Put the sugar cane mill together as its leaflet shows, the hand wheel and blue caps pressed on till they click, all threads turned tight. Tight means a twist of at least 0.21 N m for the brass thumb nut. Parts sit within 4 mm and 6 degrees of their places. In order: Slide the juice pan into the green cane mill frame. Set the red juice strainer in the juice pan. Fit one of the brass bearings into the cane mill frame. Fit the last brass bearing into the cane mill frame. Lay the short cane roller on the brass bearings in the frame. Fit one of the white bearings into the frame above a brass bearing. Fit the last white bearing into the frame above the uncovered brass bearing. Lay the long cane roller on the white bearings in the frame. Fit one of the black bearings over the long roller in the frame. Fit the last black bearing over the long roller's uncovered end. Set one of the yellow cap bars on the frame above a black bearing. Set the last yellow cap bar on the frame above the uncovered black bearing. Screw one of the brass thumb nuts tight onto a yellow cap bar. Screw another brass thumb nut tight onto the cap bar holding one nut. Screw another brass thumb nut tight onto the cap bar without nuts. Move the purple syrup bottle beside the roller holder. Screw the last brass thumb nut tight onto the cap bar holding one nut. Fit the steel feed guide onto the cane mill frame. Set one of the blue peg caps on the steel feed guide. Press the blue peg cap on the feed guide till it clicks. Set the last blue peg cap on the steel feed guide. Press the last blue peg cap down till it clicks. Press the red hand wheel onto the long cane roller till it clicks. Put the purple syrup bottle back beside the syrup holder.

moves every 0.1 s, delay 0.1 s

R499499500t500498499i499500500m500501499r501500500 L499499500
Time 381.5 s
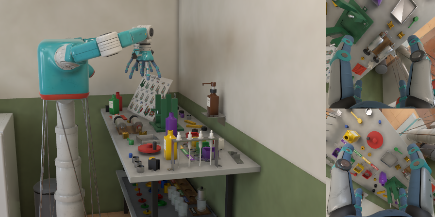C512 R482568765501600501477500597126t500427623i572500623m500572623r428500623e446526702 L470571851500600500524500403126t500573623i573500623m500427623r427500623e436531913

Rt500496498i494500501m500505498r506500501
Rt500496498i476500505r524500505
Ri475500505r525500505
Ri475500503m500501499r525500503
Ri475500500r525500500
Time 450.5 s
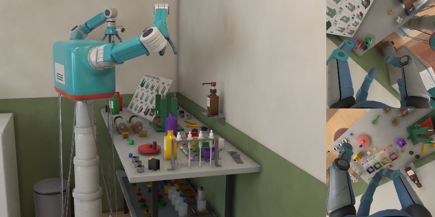C512 R502542790500600500591500542126t500425622i504500622m500578620r495500623e493523727 L419542944500600500537500407026t500520623i565500623m500480623r434500623e361523971

R496510501499490502500t500522501i527500501m500482503r474500500e497498497
R493522502499480504500t500521500m500483502e494497494
R489535503499470507500t500518499m500487500e496502495
R486544504499462509500t500515499m500488500
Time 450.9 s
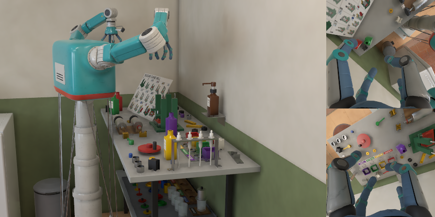C512 R499552791494600498575506566098t500448623i527500623m500560623r473500623e491523725 L419542944500600500537500407026t500520623i565500623m500480623r434500623e361522971

R486548504500458510500t500513500i503500500m500487500
R486550504501457512500t500512500m500487500r499500500
R485550505502457512500t500512500m500487500
R484549505504458512500t500510500m500488500
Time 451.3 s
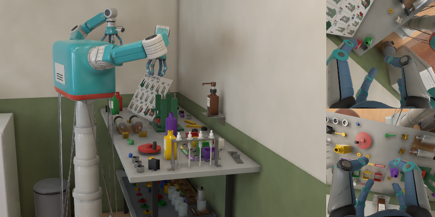C512 R492574793482598490520513597068t500463623i530500623m500545623r470500623e496533727 L419542944500600500537500407026t500520623i565500623m500480623r434500623e361523971

R483550506506458513500t500505500m500488500
R481549508508459512500t500503500m500488500
R478548511510460509500t500509498i486500496m500487498r514500496
R474546515511461506500t500502500i499500500m500498500r501500500e509534517
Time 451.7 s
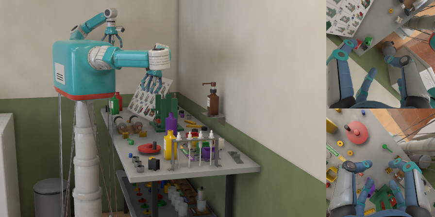C512 R484596796473595486458501591047t500471623i528500623m500532623r472500622e500548731 L419542944500600500537500407026t500520623i565500623m500480623r434500623e361522971

R470545519512462504500t500505499i493500498m500492498r507500498e508539520
R468544521513462503500t500496501i506500502m500501501r494500502e506542522
R467545521513463502500t500497501m500500501
R467545521513462502500
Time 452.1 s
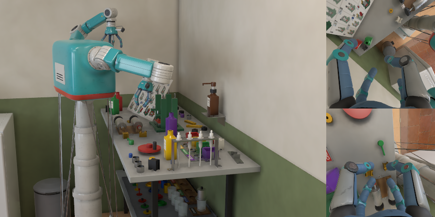C512 R471616805475596489416485553044t500472623i527500623m500529623r473500623e503566741 L419542944500600500537500407026t500520623i565500623m500480623r434500623e361523971

R467544521513462502500
R469543520512463501500
R470542519511464500500i501500500
R475535516510470500500
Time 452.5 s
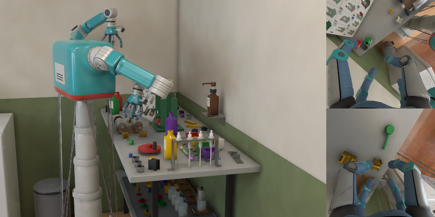C512 R456637815479597493403478491046t500470623i529500623m500530623r471500623e500583753 L419542944500600500537500407026t500520623i565500623m500480623r434500623e361523971

R482525512507479500500
R489514506504488500500
R495505502502495500500
R499500500
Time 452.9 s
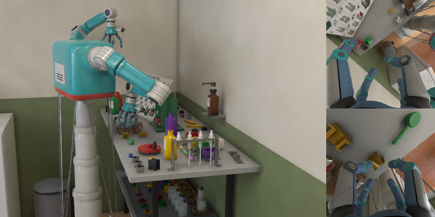C512 R452643818480598495406479474046t500470623i530500623m500530623r471500623e498588757 L419542944500600500537500407026t500520623i565500623m500480623r434500623e361523971

hold
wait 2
R499503501
R499507503
R498513504
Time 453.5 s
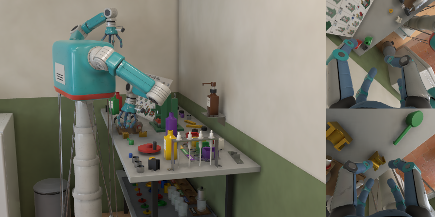C512 R452645818480598495406479475046t500470623i530500623m500530623r471500623e498589758 L419542944500600500537500407026t500520623i565500623m500480623r434500623e361523971

R498517505
R498520503
R499520501
R500517500
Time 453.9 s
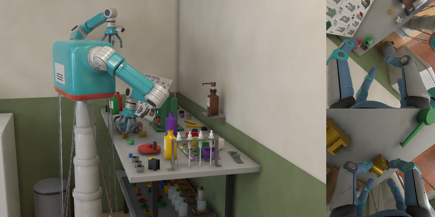C512 R452653820480598495406479475046t500470623i530500623m500530623r471500623e495593758 L419542944500600500537500407026t500520623i565500623m500480623r434500623e361523971

R500512500
R499506500
hold
hold
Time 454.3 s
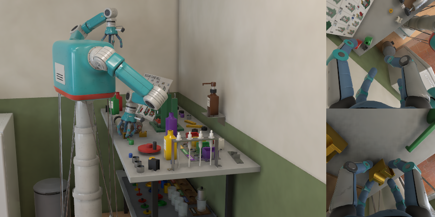C512 R452657820480598495406479475046t500470623i530500623m500530623r471500623e494594758 L419542944500600500537500407026t500520623i565500623m500480623r434500623e361523971

hold
Rt500509500i491500500m500491500r508500500
Rt500512500i487500500m500488500r512500500
Rt500513500i487500500m500488500r512500500
Rt500505498i493500497m500493497r507500497
Rt500516491i476500486m500476486r523500487
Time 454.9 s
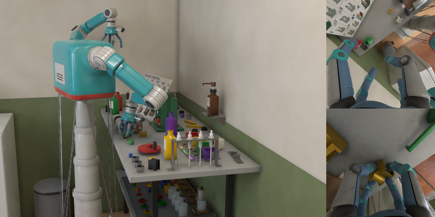C512 R452657820480598495406479475028t500480624i521500624m500521624r480500624e494594758 L419542944500600500537500407026t500520623i565500623m500480623r434500623e361523971

Rt500528479i461500468m500461468r536500470
Rt500527482i463500472m500464473r534500474
Rt500525483i464500473r533500475
Rr533500476
